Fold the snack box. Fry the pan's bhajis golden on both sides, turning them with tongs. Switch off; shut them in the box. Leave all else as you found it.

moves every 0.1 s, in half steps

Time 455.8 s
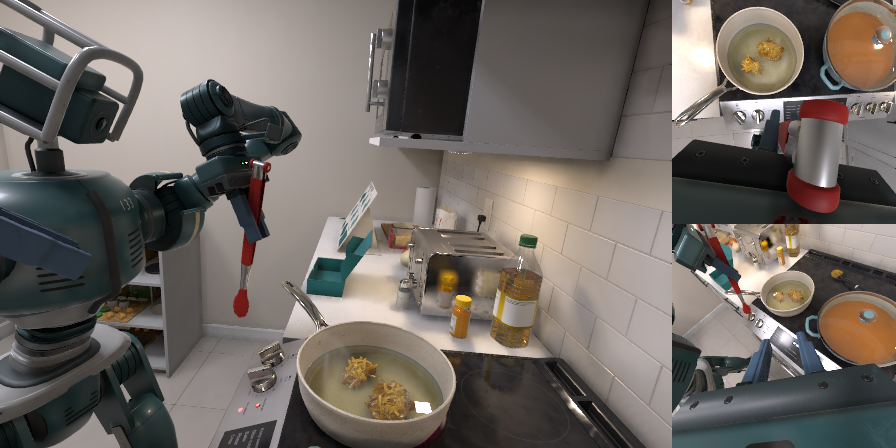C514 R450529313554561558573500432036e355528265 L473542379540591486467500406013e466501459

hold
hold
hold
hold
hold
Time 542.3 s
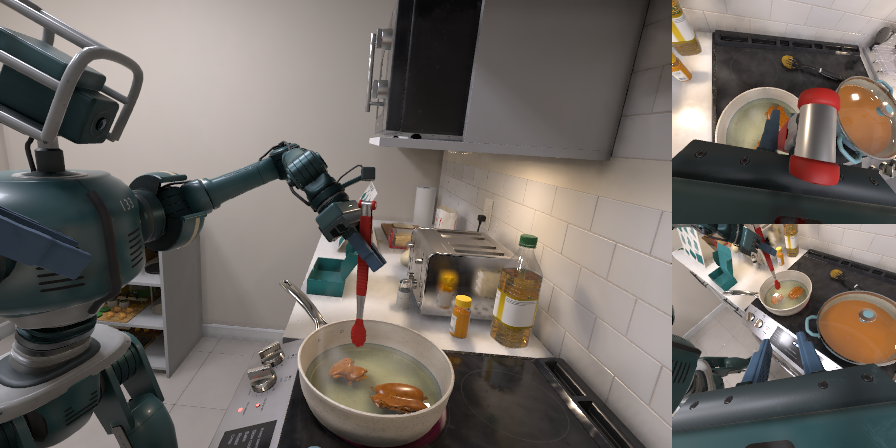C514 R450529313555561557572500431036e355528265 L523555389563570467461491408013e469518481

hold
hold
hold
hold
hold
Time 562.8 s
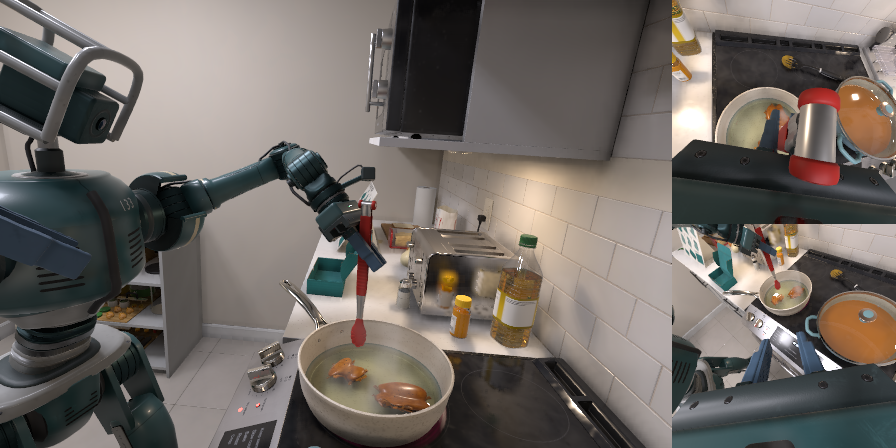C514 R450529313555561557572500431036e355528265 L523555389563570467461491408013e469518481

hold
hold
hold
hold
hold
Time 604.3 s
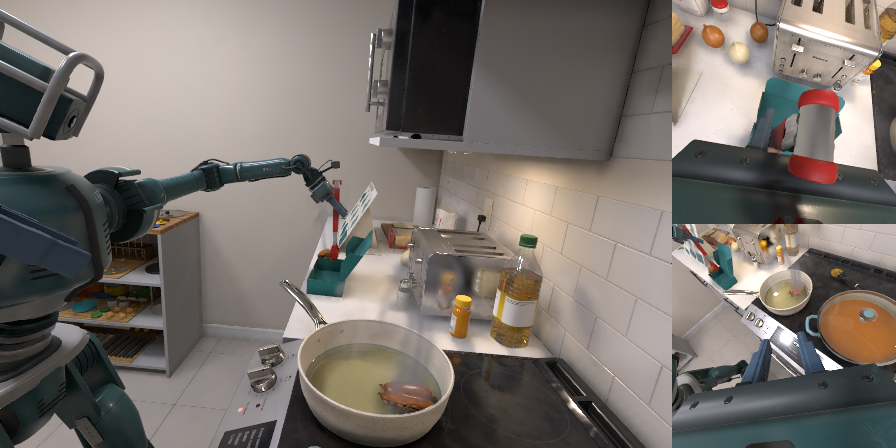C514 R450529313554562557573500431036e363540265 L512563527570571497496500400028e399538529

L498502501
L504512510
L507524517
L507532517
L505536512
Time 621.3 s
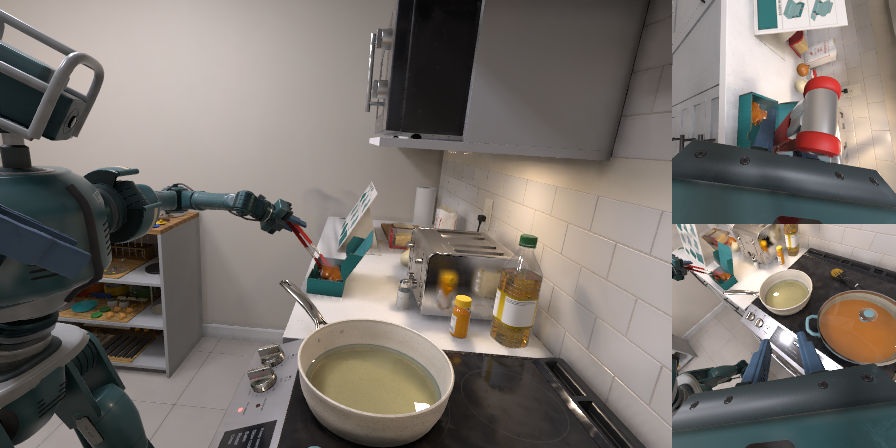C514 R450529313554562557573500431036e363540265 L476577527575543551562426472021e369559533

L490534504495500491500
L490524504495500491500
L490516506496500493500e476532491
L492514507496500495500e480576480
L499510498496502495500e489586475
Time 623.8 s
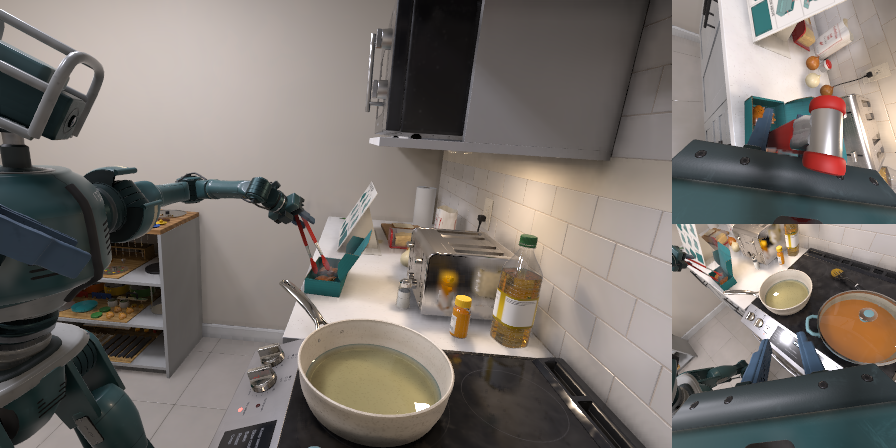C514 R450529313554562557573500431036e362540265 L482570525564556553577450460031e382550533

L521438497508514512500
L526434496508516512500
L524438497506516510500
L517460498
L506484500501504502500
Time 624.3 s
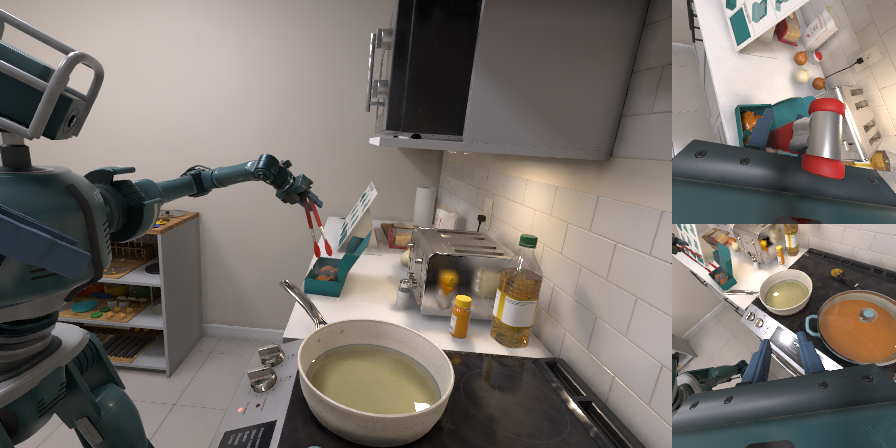C514 R450529313554562557573500431036e362540265 L488557524565559548575459449031e388544532

hold
hold
hold
hold
L500502500
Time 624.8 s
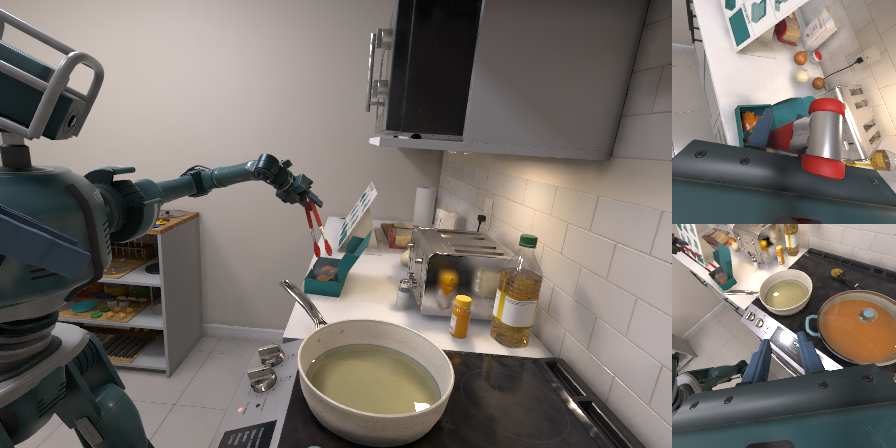C514 R450529313554562557573500431036e362540265 L488557525565558548575459448031e388544532

hold
hold
hold
L484480503501512510494
L469464504503524519500
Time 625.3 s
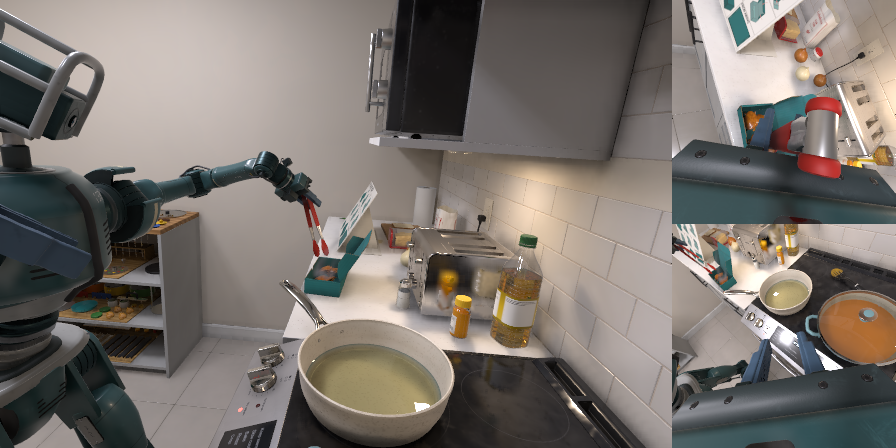C514 R450529313554562557573500431036e362540265 L486555525565561545574463444027e387544532

L462462493503530521494
L465478478501532523500
L469492461501532523494
L468504451503532521500
L467510444504530523494
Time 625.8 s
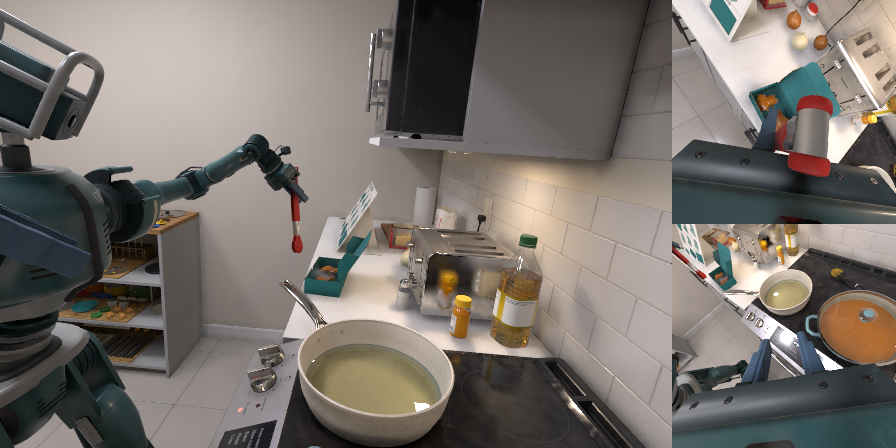C514 R450529313554562557573500431036e363540265 L477552517562573528561478423016e384546533

L466514440504530523500
L466516437501532523494
L465518435501532523500
L463518434501530523500
L461520431503530521500
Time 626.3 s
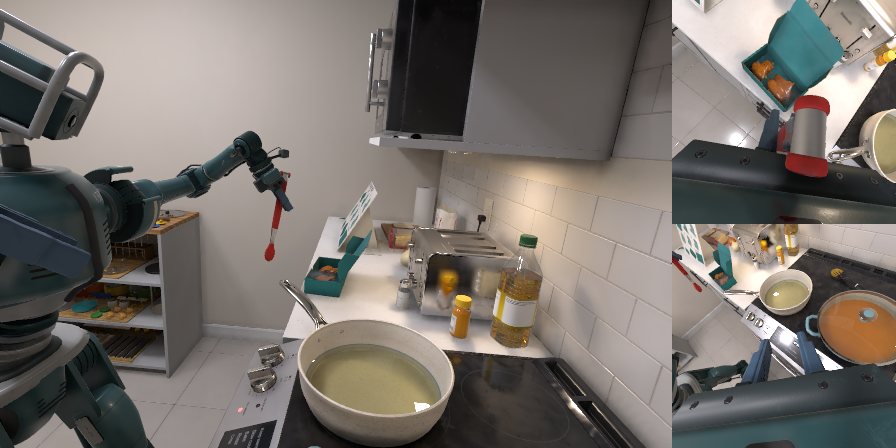C514 R450529313554562557573500431036e363540265 L467556500551585514540491409014e385544533

L459522429501532523495
L458524428501532523500
L455526425501532523504
L453526422503530521500
L451528420503530524500
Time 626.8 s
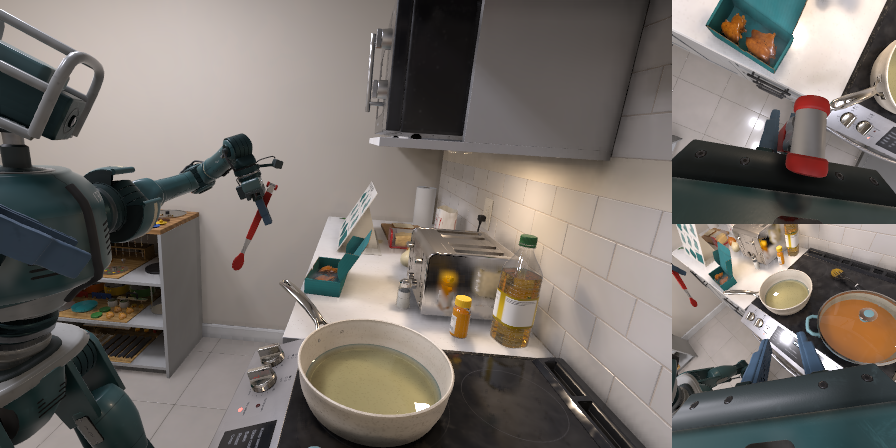C514 R450529313554562557573500431036e363540265 L455563480536593504514499401013e390540532

L453528425503530521500e526466488
L469518453502520514500
hold
hold
hold
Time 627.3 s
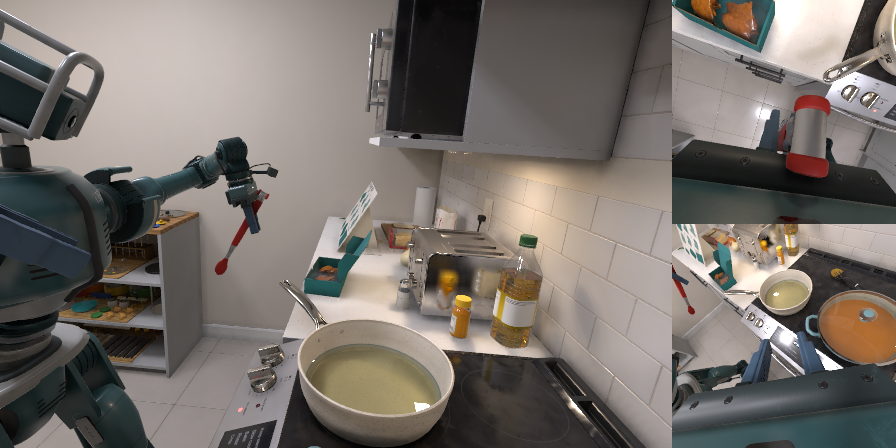C514 R450529313554562557573500431036e363540265 L450566472528596501502500400013e393535530

hold
hold
hold
B500501500
B500503500
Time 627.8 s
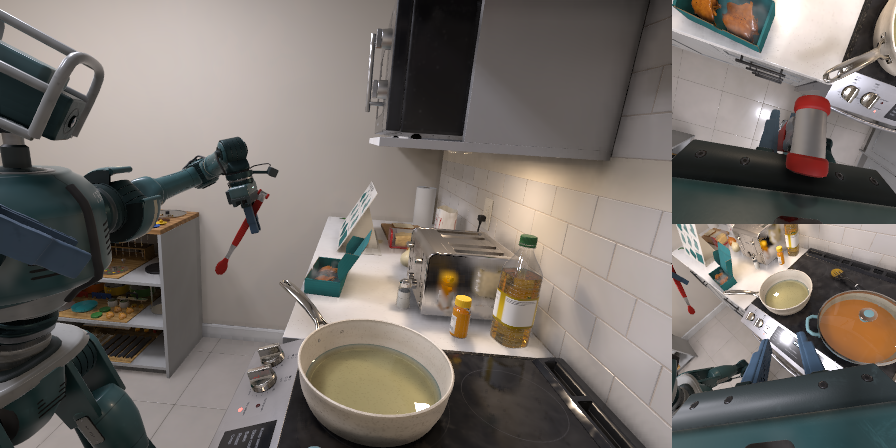C514 R450529313554562557573500431036e363540265 L450566472528596501502500400013e393535530

B500505499
B501507499
B501509499
B501510499
B500511499
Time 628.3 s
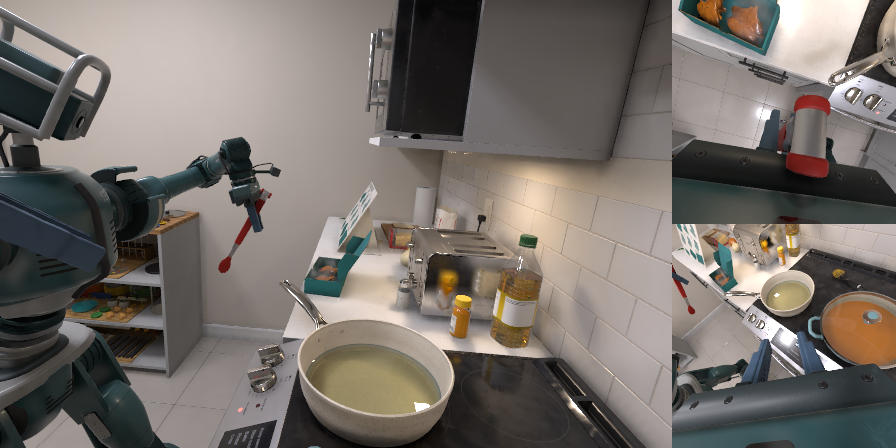C514 R450529317554562557572500431036e363540269 L451566476528596501502500400013e394535534

B501513499
B501515499
L500500500 B501516499
B501518499
B501519498
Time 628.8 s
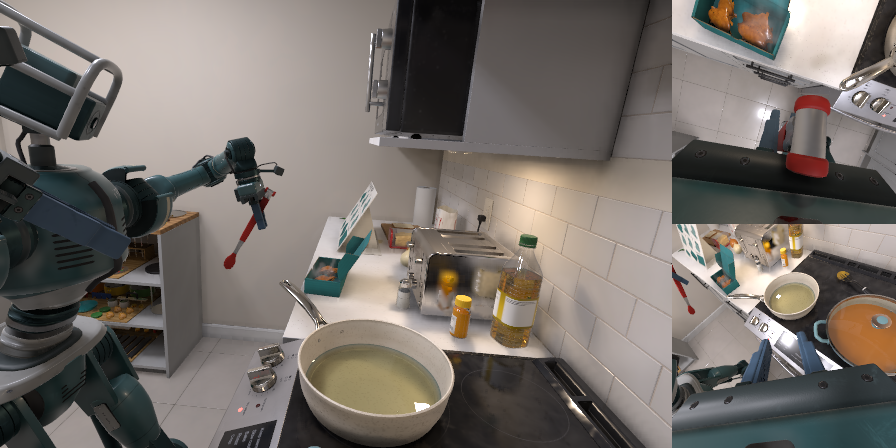C514 R451529325554562557572500431036e364540277 L453566484528596501502500400013e396535542

B501521498
B501522498
B502524498
B502525497
B502526497
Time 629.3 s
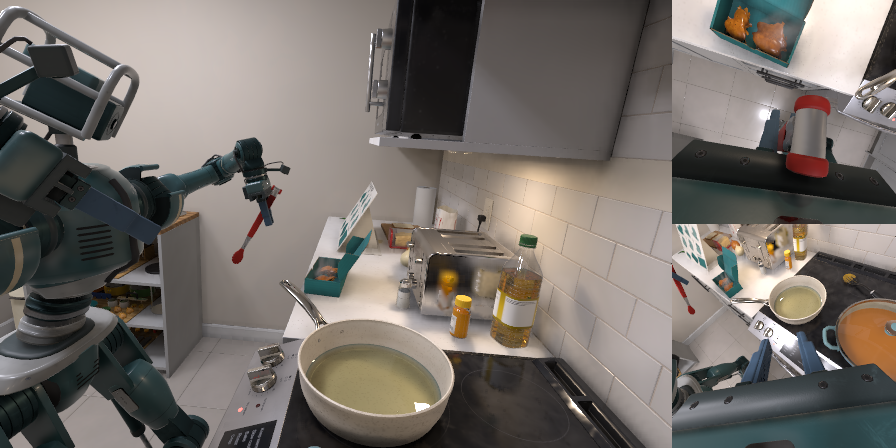C514 R452529336555562556571500430036e364540288 L456566495528596501501500400013e399535553

B502528498
B502529498
B502530497
B502531497
B502533497
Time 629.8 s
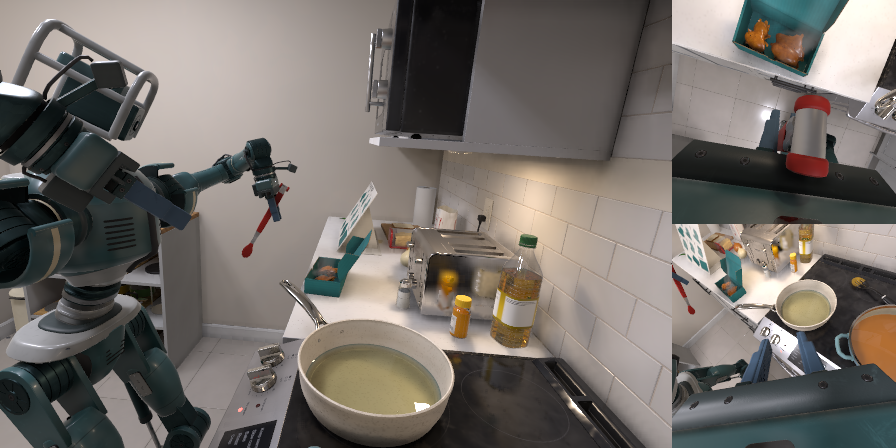C514 R454529351555562556571500429036e366540303 L459566510528596500500500400013e403535568

B502534497
B502535497
B502535497
B502536497
B503537496
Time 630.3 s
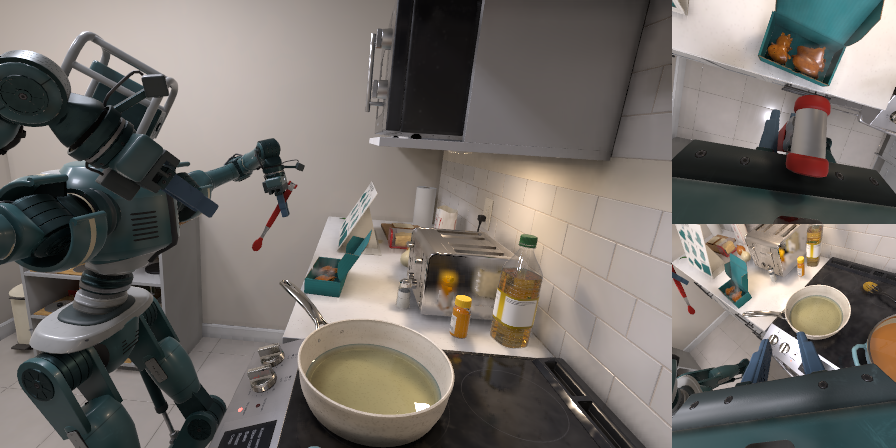C514 R457529368556562555570500429036e368540322 L463566527528596500499500400013e408535585

B503538496
B503539496
B502540497
B502540497
B502541497
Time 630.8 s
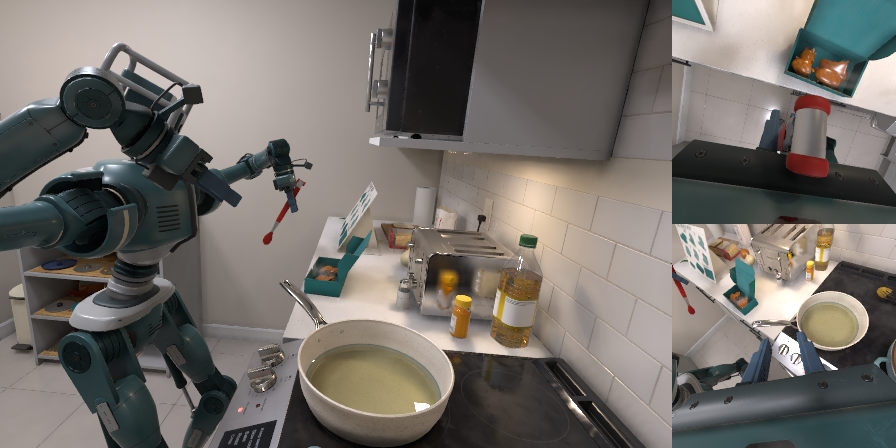C514 R460529388557562554569500428036e370540342 L468566546528596500497500400013e414535605

B503541496
B503542496
B503542496
B503542496
B503542496
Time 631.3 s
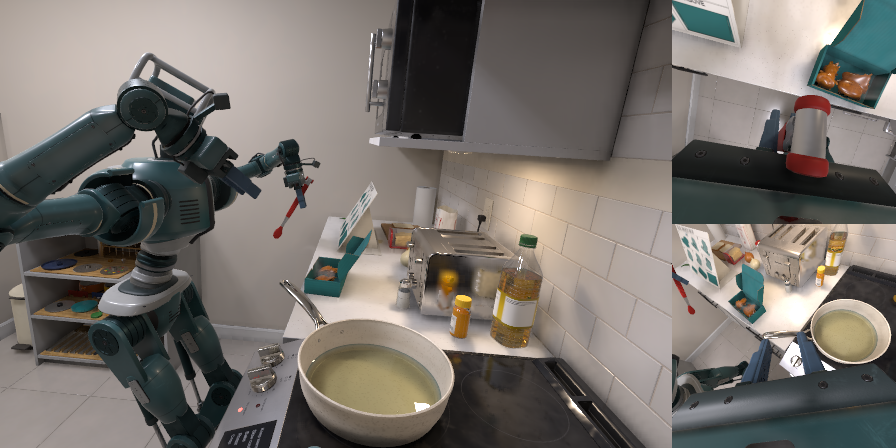C514 R463529408558562554568500427036e373540363 L474566566528596499496500400013e421535626

B503542496
B503543496
B503543496
B502543496
B502542496
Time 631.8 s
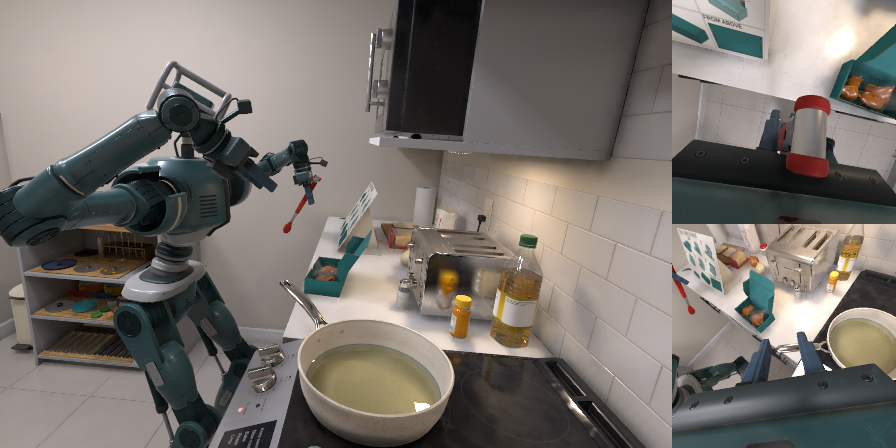C514 R467529429558562553567500426036e376540385 L480566587528596499494500400013e428535647

B503542496
B503542497
B503542497
B503541496
B503541496
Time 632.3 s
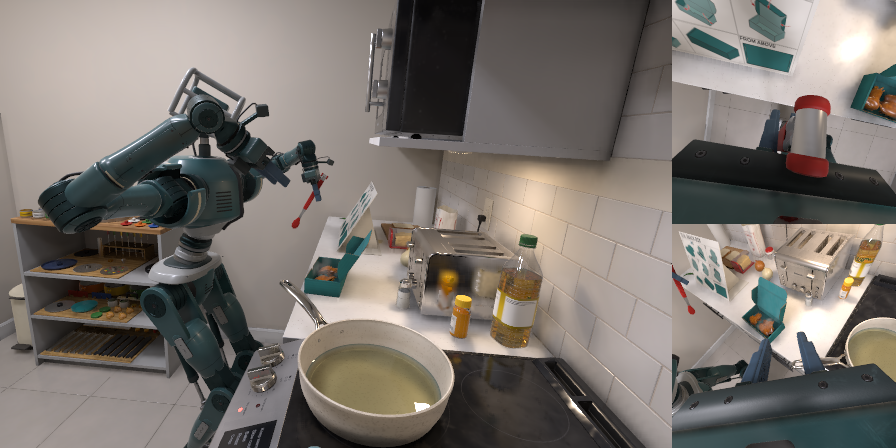C514 R471529449559562552566500425036e380540407 L486566607528596498493500400013e435535668

B502541496
B502540497
B502539497
B503538496
B503538496
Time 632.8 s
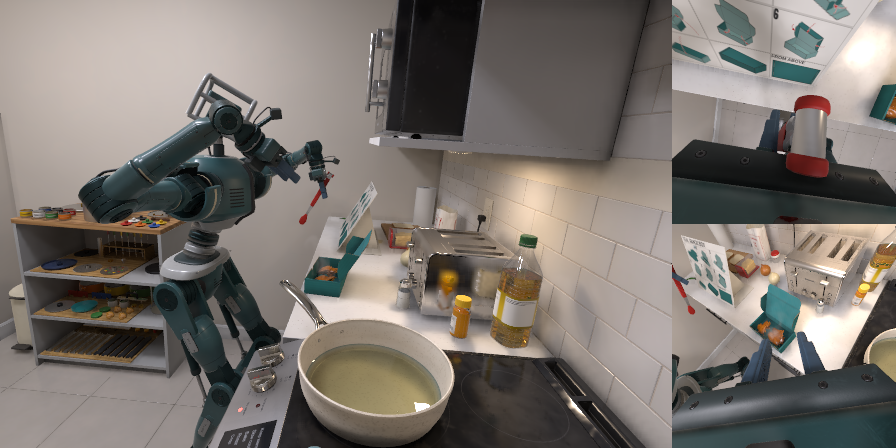C514 R475529468560562551565500424036e383540427 L492566625528596498492500400013e441535688

B503537497
B502536497
B502535497
B502534497
B502533497
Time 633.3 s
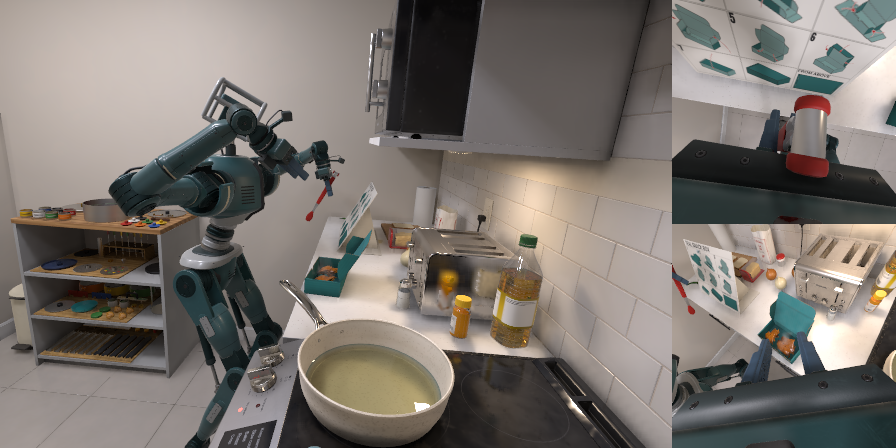C514 R479529485560562550564500423036e387540445 L498566642528596498491500400013e448535705

B502532497
B502531497
B502530497
B502528497
B502527498
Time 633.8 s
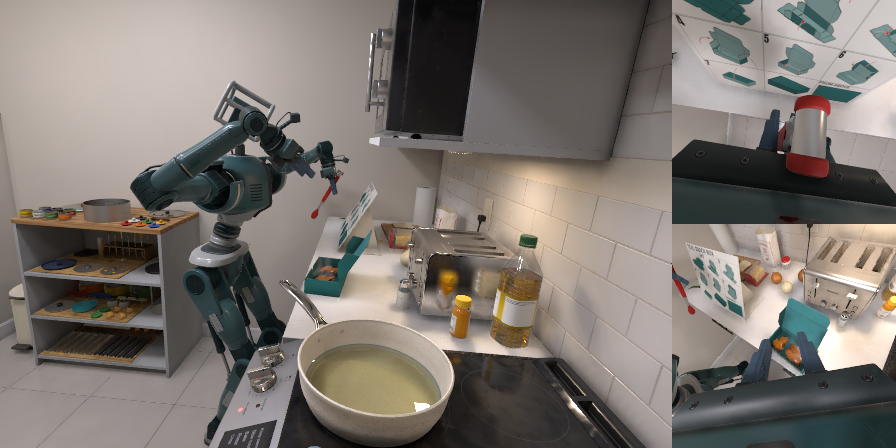C514 R482529499561562550563500422036e389540461 L503566657528596497489500401013e454535720

B502526498
B501524498
B501522498
B501521498
B502520498
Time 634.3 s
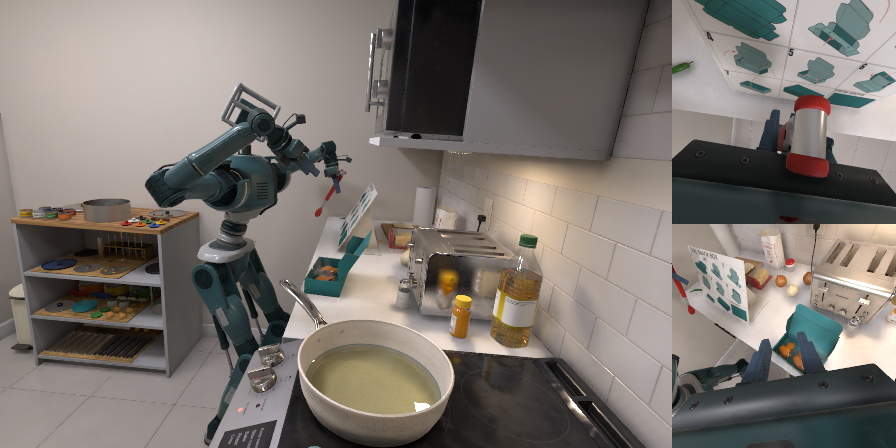C514 R485529510561562549563500422036e392540473 L507566667528596497489500401013e458535732

B502519498
B501517498
B501516499
R499500498 B501514499
B501512499
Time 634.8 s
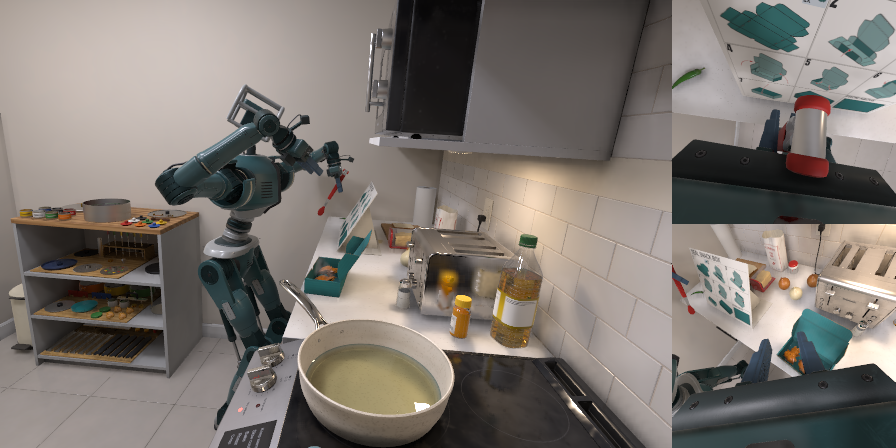C514 R487529518562562549562500422036e394540482 L510566675528596497488500401013e462535740

B500510499
B500509499
B500508499
B501506499
B501504500
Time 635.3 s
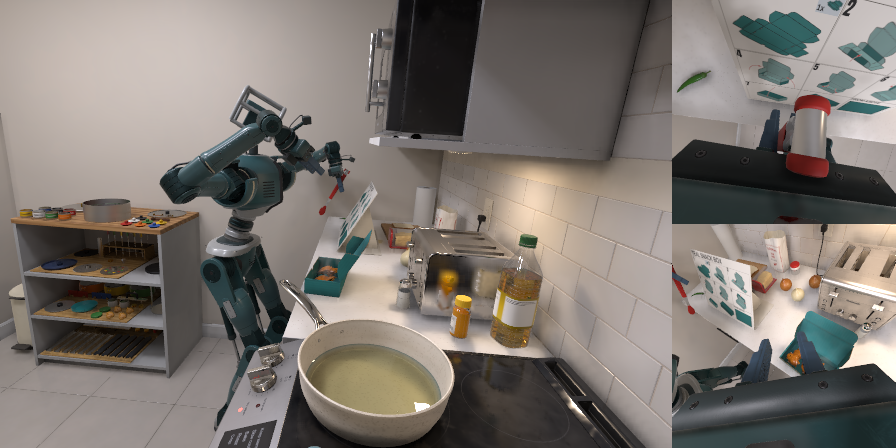C514 R488529522562562549562500421036e395540486 L511566679528596497488500401013e463535744

hold
hold
hold
L511506543
L525512587500498503500
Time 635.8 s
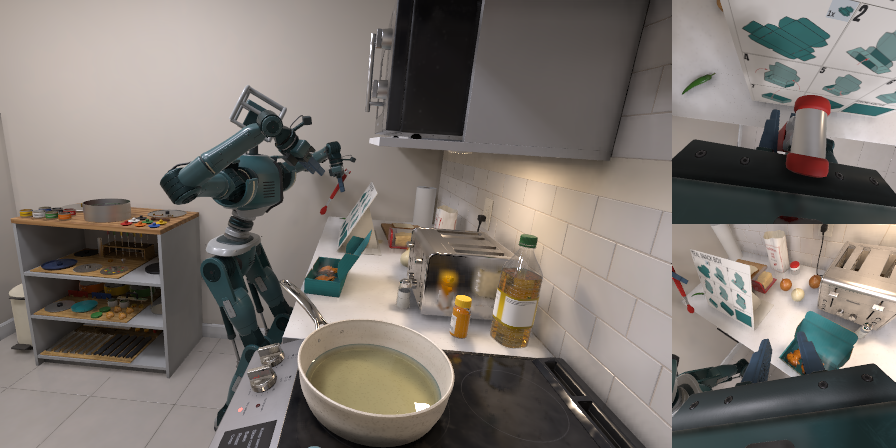C514 R488529521562562549562500422036e395540486 L513567684527596497488500401013e462537745

L530516607
L530514607500498503500
L530514607503498503500
L531514606503496503500
L540516603504496502500
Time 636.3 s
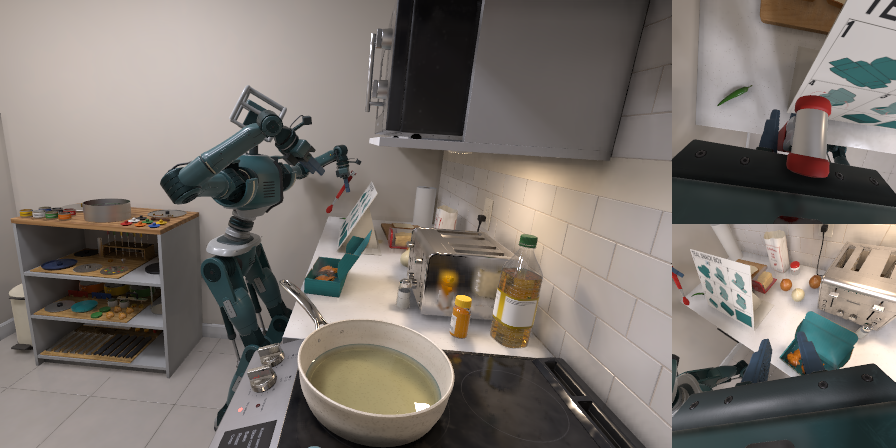C514 R488529522562562549562500422036e395540486 L521571712525597498491500400013e451550750

L552518598507496502500
L565518589515496502500
L577518582524494503500
L586520574528494502500
L591522564527494500500
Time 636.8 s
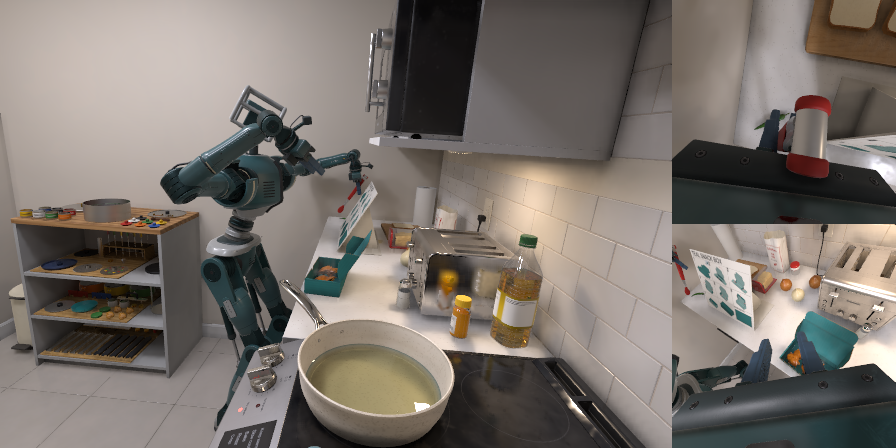C514 R488529522562562549562500421036e395540486 L540576734522596515495516401013e457545748

L596524552518496500500e564454470
L601526539e571450462
L604524531504500499500
L602526525
L581522517
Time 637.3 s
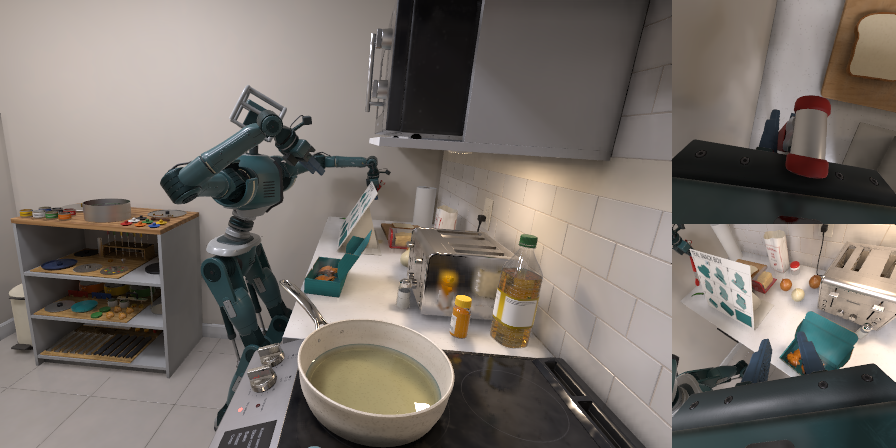C514 R488529522562562549562500421036e395540486 L565584744520596521496522403013e476535737

L556514509
L528506502
L511500498
hold
L500498500
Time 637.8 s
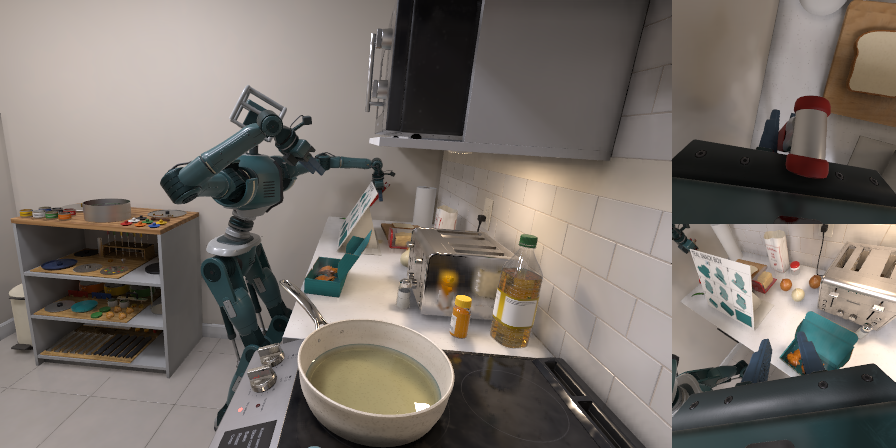C514 R488529522562562549562500422036e395540486 L570585744521595521496522403013e483534732

hold
hold
hold
L498498501
hold
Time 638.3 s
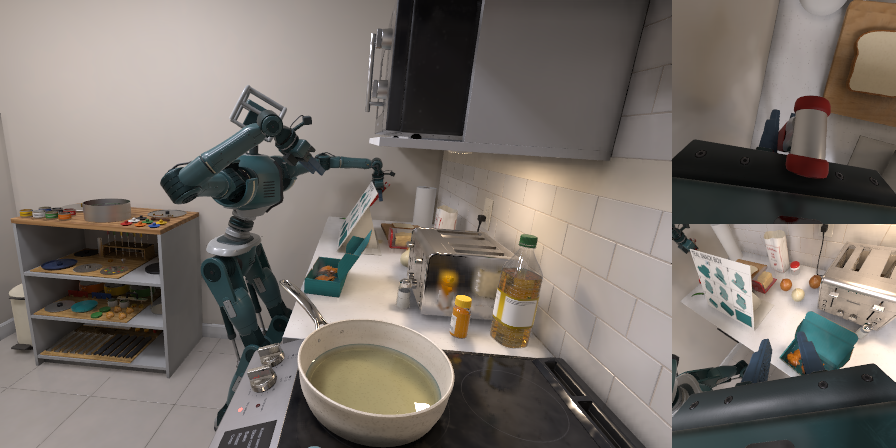C514 R488529522562562549562500422036e395540486 L570585745521595521496522403013e483534732

L500498500
hold
hold
L501510502500500500510
L503520503
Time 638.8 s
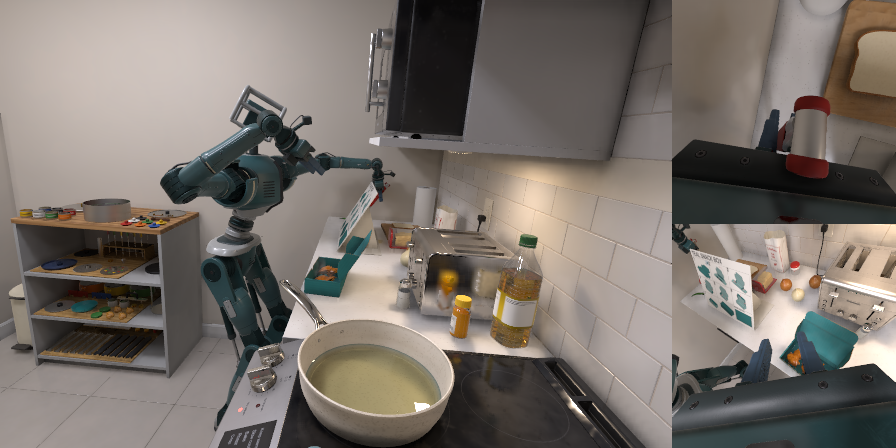C514 R488529522562562549562500422036e395540486 L570586745521595521496522403024e483534732

L504526502
L507528502500500500500
L521530503500502494500
L537528505499504487500
L544528504500504484500
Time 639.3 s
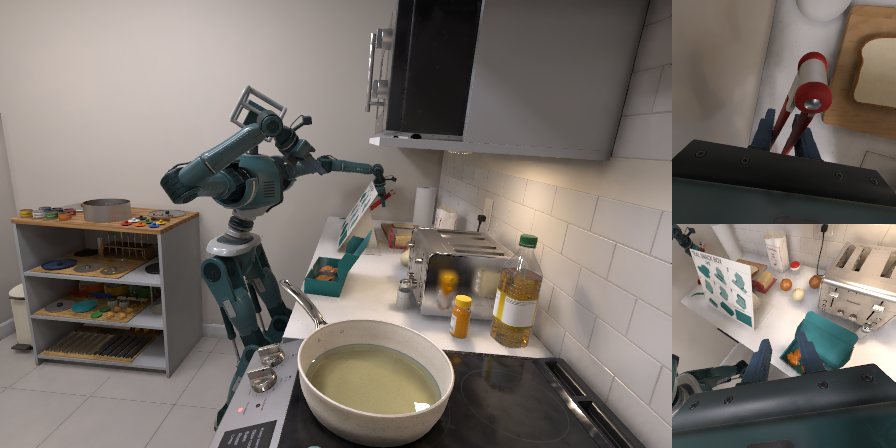C514 R488529522562562549562500422036e395540486 L576594746527594520495522403025e486537730

L542530506500504482500
L539532505500504482500
L538534507498504483500
L537536505500504484500
L533536508501502483500
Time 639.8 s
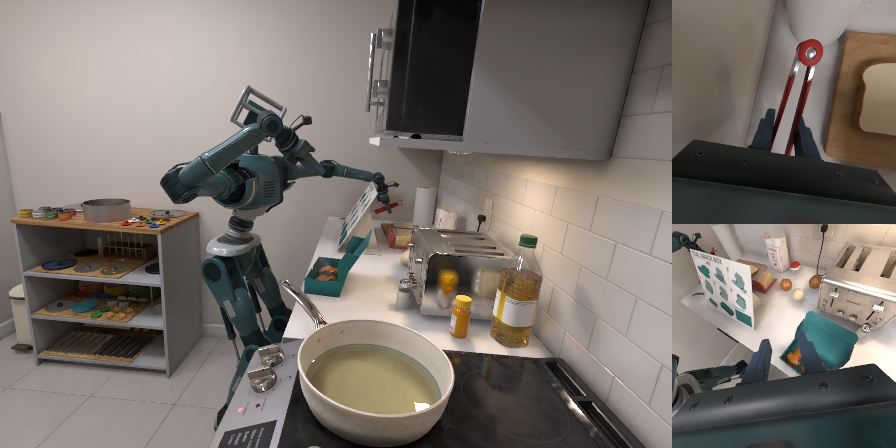C514 R488529522562562549562500422036e395540486 L586603747541589519495522403025e489543727

L531538508500502482500
L528538508498504483500
L524540509500504484500
L522540510500504484500
L515532508499504487500
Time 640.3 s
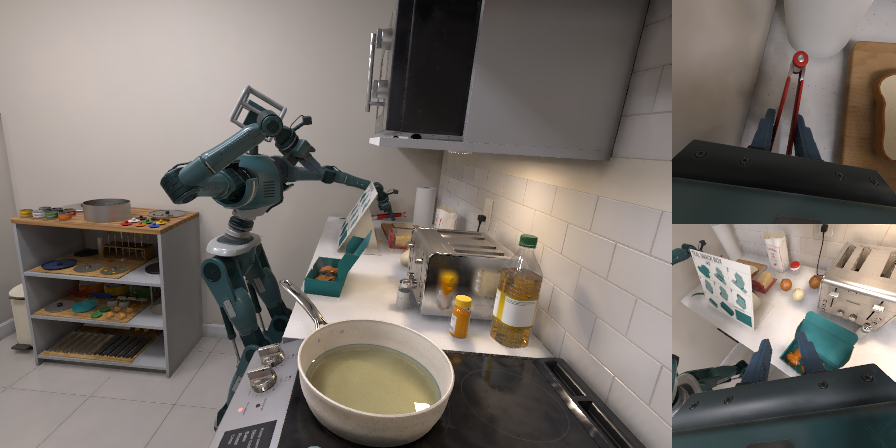C514 R488529522562562549562500422036e395540486 L593614749554582516496522403025e491550725

L510520505501502492500
L504508502500500494500
hold
hold
L500502500500500500509
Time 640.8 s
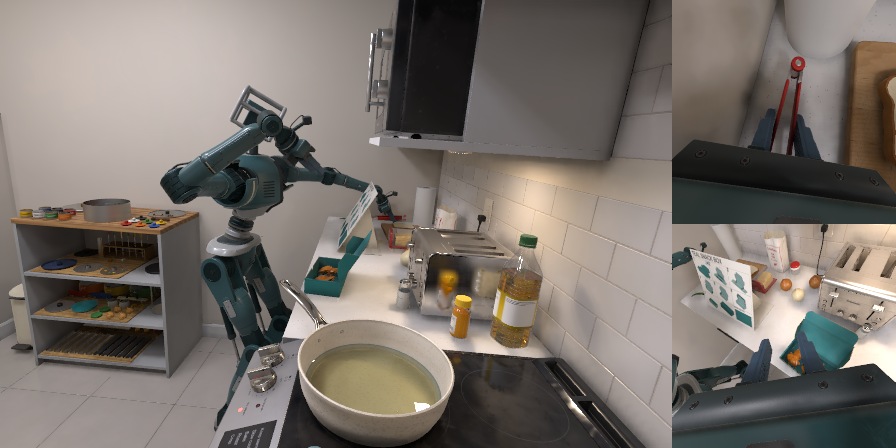C514 R488529522562562549562500422036e395540486 L593616750557581516496522403026e491552725

L500504500500500500521
hold
hold
hold
hold
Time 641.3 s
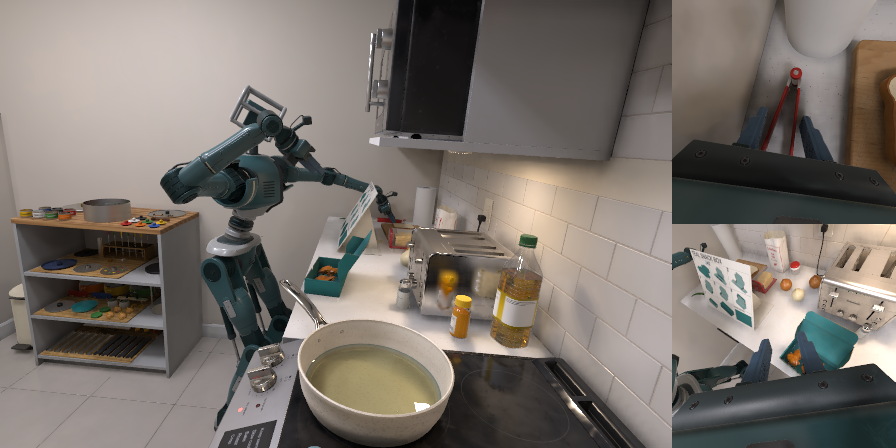C514 R488529522562562549562500422036e395540486 L593616750557580516496522403046e491552725

hold
hold
hold
hold
L500502500
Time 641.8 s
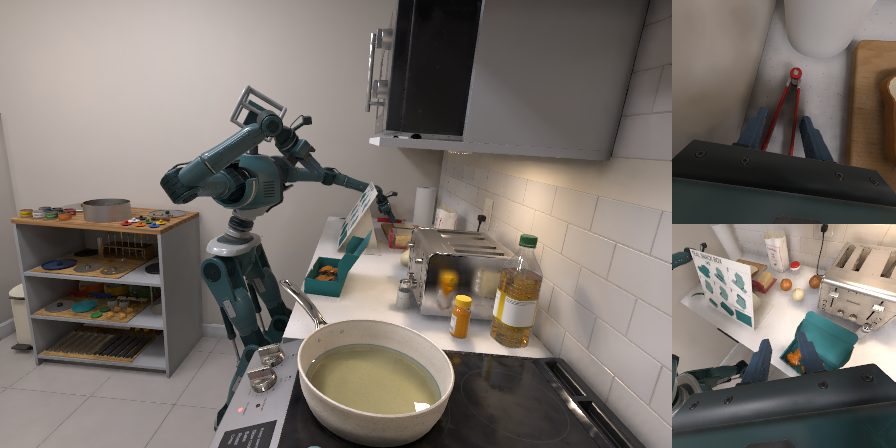C514 R488529522562562549562500422036e395540486 L593616750557580516496522403046e491552725

L500502500500500500506
L500500500
L500498500
hold
L499494498
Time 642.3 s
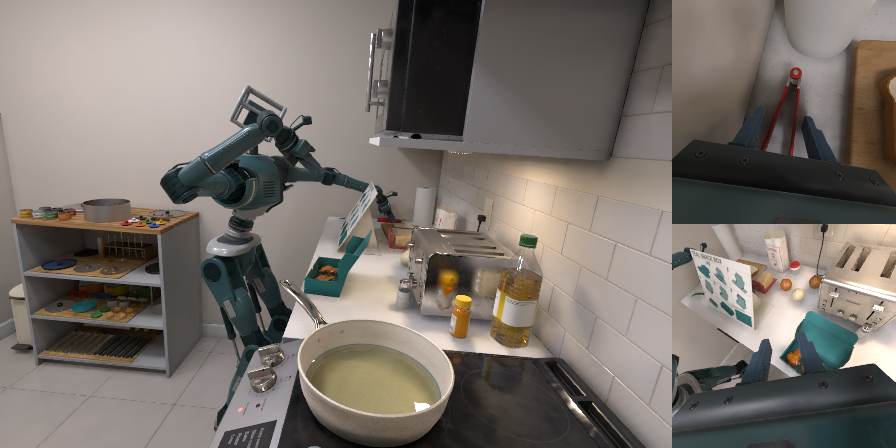C514 R488529522562562549562500422036e395540486 L593616750557581516496522403052e491552725

L493472495
L485448492
L479436489
L481442487
L489464491e485476513
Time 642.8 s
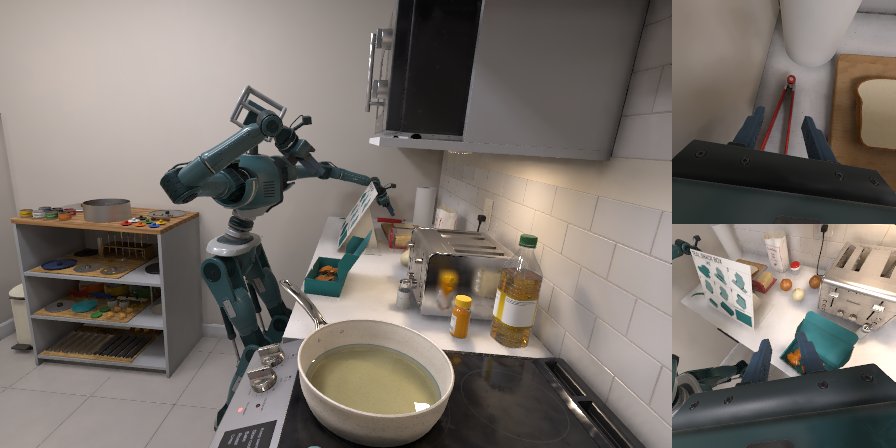C514 R488529522562562549562500422036e395540486 L590603747557580516496523403052e485545731

hold
hold
hold
hold
hold
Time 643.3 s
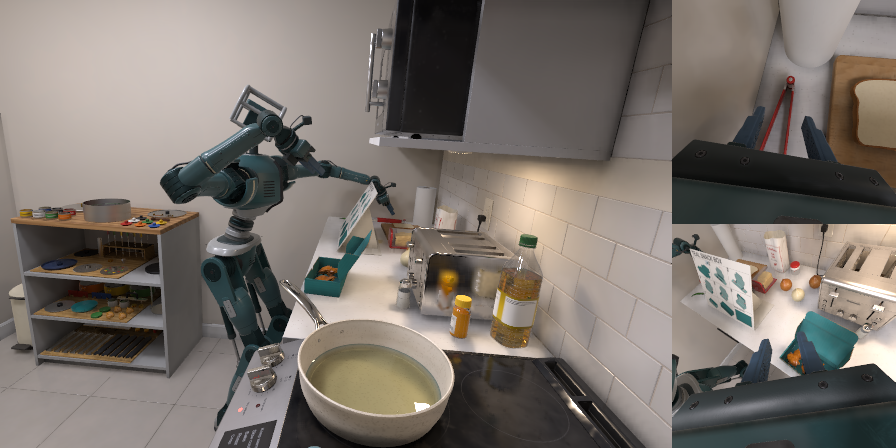C514 R488529522562562549562500422036e395539486 L590602747557580516496522403052e485544732

L457484490494504508523
L412470479488508516500
L391460476485510519500
L391462473485510519500
L394464473485510519500
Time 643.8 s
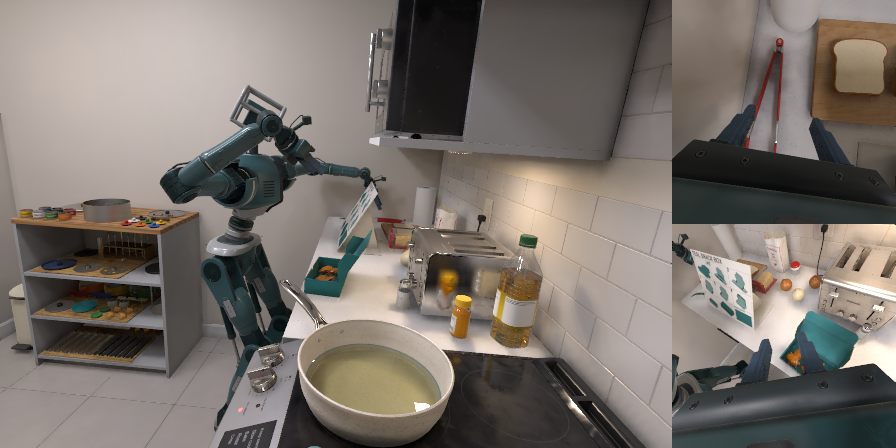C514 R488529522562562549562500422036e395539486 L567594741546588504487511401075e469543743

L394464473485512519500
L397462470487516519500
L404464470495520518500
L413466470505528514500
L418468470511534512500
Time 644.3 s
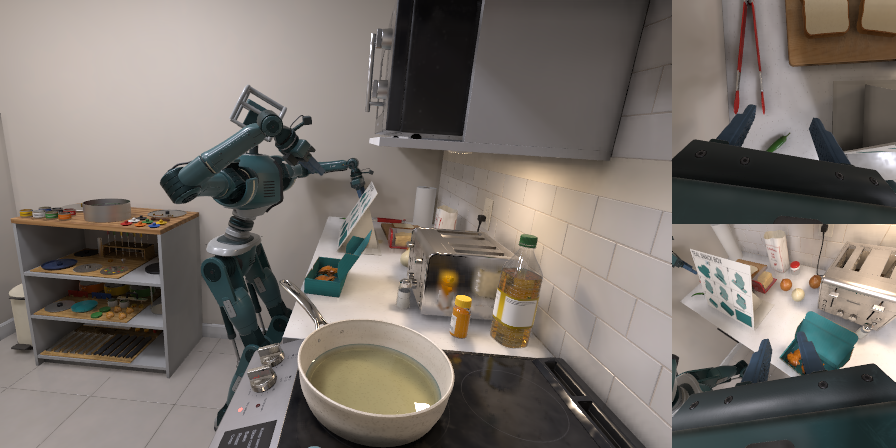C514 R488529522562562549562500422036e395539486 L542585734533594494468505405075e452548749

L420468469513536512500e470520505
L421466468513538512500e474522504
L423466467513538512500
L427468465513538512500
L433472460513536512500
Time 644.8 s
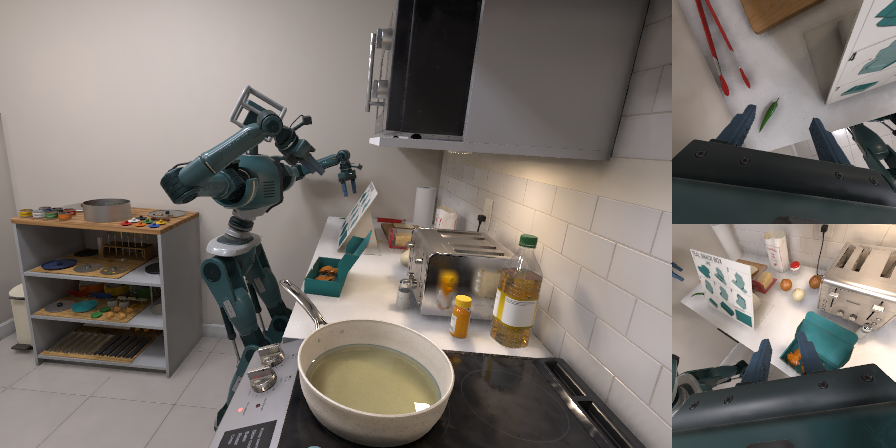C514 R488529522562562549562500422036e395540486 L523576725522597496438511422075e446552751

L442474452514536509500
L453476440512538505500
L465480430510540502500
L479484418507540499500
L490488410506540498500
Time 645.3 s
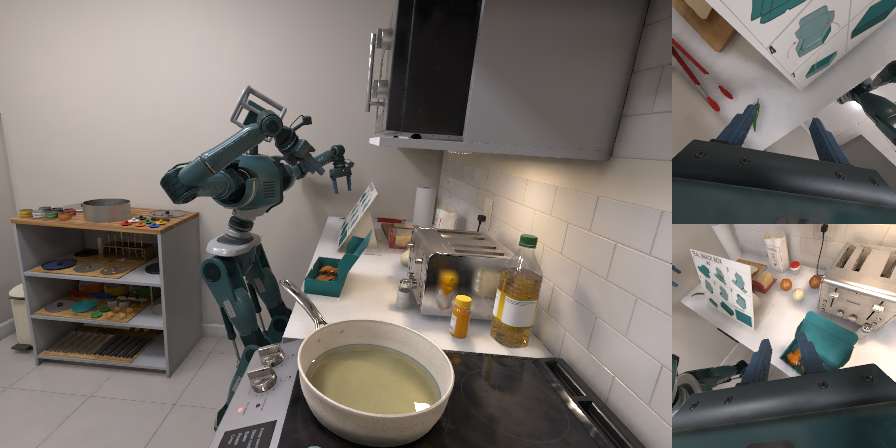C514 R488529522562562549562500422036e395540486 L513571708520598499415516449075e448550750

L498490403506540498500
L499490402506540498500
L499490402506540495500
L501490401506540495500e558456476
L502492402505540496500e562452467
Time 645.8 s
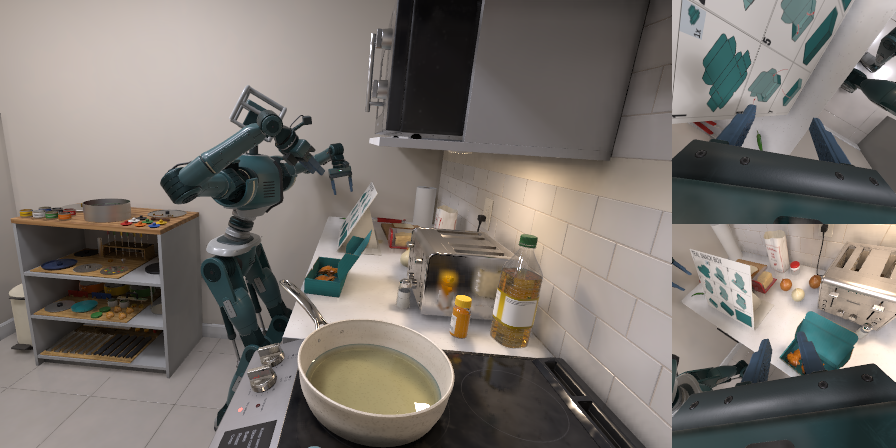C514 R488529522562562549562500421036e395540486 L513568682523597497404522484075e462540746

L502490402505540496500e559448464
L501492404505540496500
L501490404506538495500
L501490404506538495500
L502490408505538496500
